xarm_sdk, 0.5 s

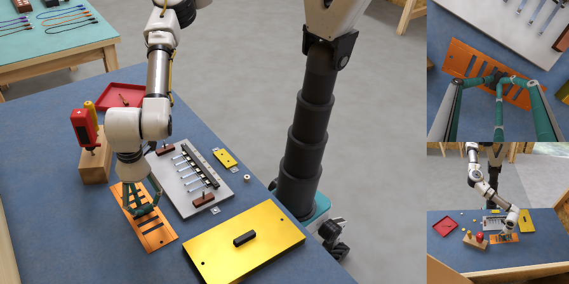R 663 -15 16, 0 0 -100, 10 99 0, 8, tips 0 -16 199, 7 6 198, -2 5 199. Base. Camera 885 592 808, -45 -59 -67, -79 61 0
arm.set_servo_cartesian([663.2, -15.2, 15.6, -179.9, -0.2, 174.1])
arm.set_gripper_position(38)
arm.move_thumb(0.0, -16.3, 199.1)
arm.move_index(6.7, 5.5, 197.5)
arm.move_middle(-2.3, 5.5, 198.6)
base.move(0.0, 0.0, 0.0)

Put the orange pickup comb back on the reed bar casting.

arm.set_servo_cartesian([604.7, -27.9, 83.1, -179.9, -0.1, 174.1])
arm.set_gripper_position(1)
arm.move_thumb(0.0, -1.9, 194.0)
arm.move_index(-3.5, -3.1, 192.4)
arm.move_middle(9.9, -7.4, 191.6)
base.move(0.0, 0.2, 0.0)
